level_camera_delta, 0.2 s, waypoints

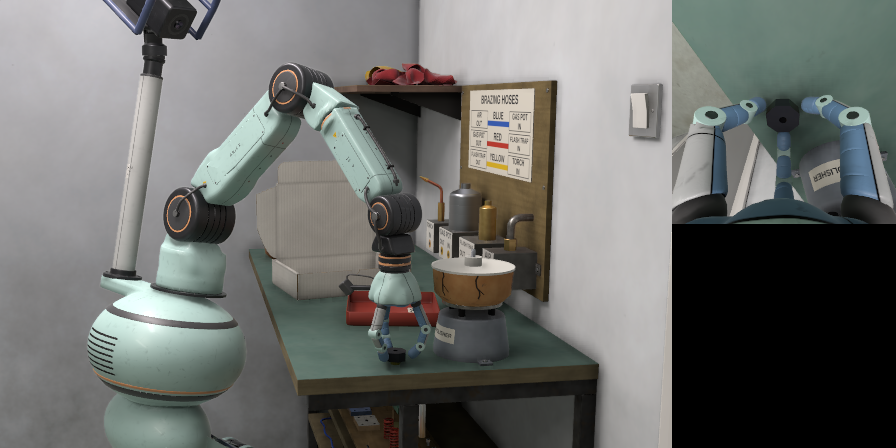R 109 451 1486, 1 100 0, 66 -1 75, 47, tips 0 -32 147, 27 16 146, -28 16 146. Base. Camera 477, 0 15 99, 100 0 0

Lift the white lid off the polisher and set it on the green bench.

R500475499500497500499t500500500i499500499m500500500 B500500500
